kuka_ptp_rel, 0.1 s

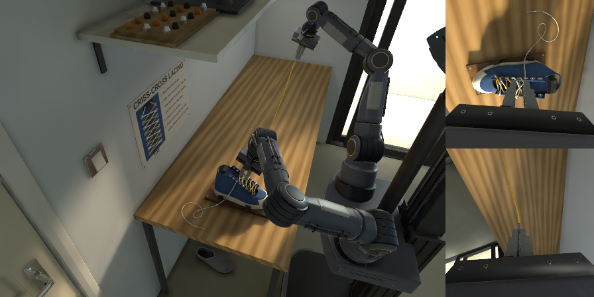R joints 72 14 69 52 -48 99 -101, 392 -554 489, 19 -26 -95, 94 -21 25, 3. L joints 10 57 64 94 -78 77 147, 509 3 201, 29 -5 -96, 92 -27 29, 13. Torso joints 535. Base. Camera 363 818 1047, 21 -73 -65, -96 -28 0

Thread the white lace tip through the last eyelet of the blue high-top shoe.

R: PTP_REL {A1 1.55, A2 -1.82, A3 -0.38, A4 4.47, A5 2.77, A6 -1.85, A7 5.71}
R: GRIP(3.2)
L: PTP_REL {A1 1.43, A2 -0.35, A3 0.88, A4 -0.51, A5 1.59, A6 0.79, A7 -5.87}
